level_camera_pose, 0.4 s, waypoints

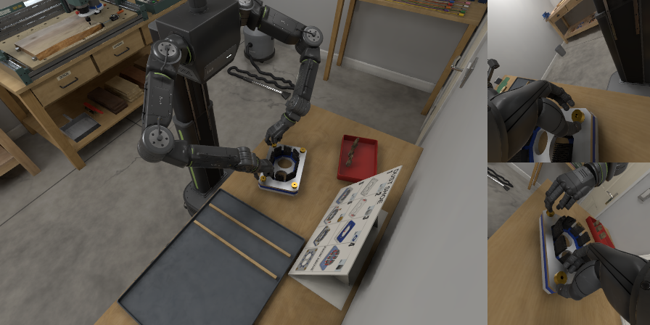R 27 953 704, -2 100 -1, 84 2 54, 29, tips 13 19 104, 20 60 105, 5 60 105, -8 33 53, -18 33 48. L 88 952 890, 2 100 1, 94 -2 33, 29, tips 12 -19 105, 20 -60 105, 5 -60 105, -8 -34 53, -18 -32 48. Base. Camera 1873, -4 78 63, 100 5 0
R507738426498600499584502554029t500500500i500500500m500500500r500500500l500500500 L522738472502600501594498533029t500500500i500500500m500500500r500500500l500500500 B500500500

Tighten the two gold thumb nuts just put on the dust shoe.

R507739426500600500511500599029r500500502 L521739472500600500532500595029r500500502l500500501
